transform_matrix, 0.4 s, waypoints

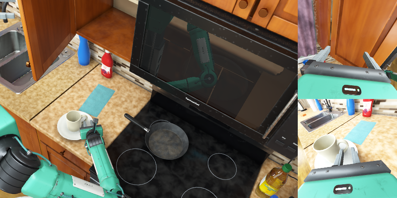R 561 -8 984, 46 79 -40, 86 -51 -2, 25. L 415 260 1606, 83 -55 -7, -55 -83 4, 110. Camera -69 -747 2303, 57 36 -74, 65 -74 14
right matrix: 0.224 0.860 0.459 0.561 0.336 -0.510 0.792 -0.008 0.915 -0.023 -0.403 0.984; gripper: 0.025
left matrix: 0.077 -0.553 0.829 0.415 -0.007 -0.832 -0.554 0.260 0.997 0.037 -0.068 1.606; gripper: 0.110

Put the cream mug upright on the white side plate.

right matrix: 0.224 0.859 0.460 0.529 0.337 -0.511 0.791 -0.064 0.915 -0.022 -0.404 1.013; gripper: 0.065
left matrix: 0.077 -0.553 0.830 0.415 -0.008 -0.832 -0.554 0.259 0.997 0.036 -0.068 1.607
